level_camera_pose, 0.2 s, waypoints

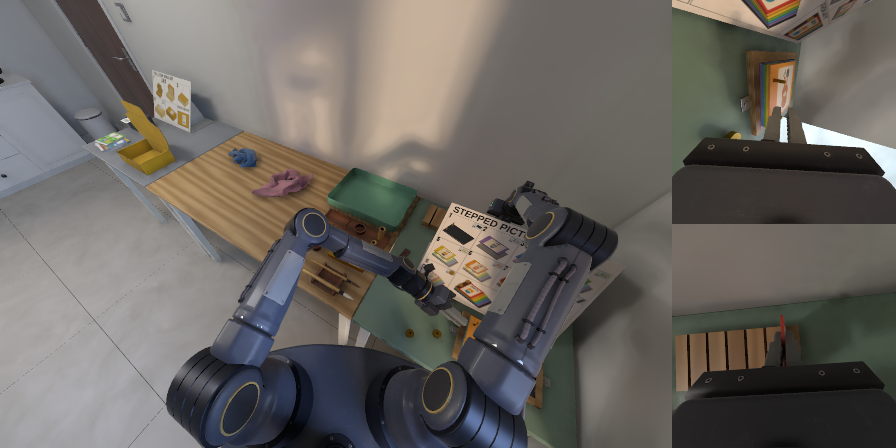R 620 648 568, 28 86 43, 83 0 -55, 3. L 360 683 203, 77 37 -52, 31 -93 -20, 9. Base. Head 4 50. Camera 1518, 0 77 64, 100 0 0
R655662392528586543583500445003 L590671301577537448531407480009 B500500500 E500500

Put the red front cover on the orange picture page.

R655658392528586543584500445000 L589670302577536448528407477020
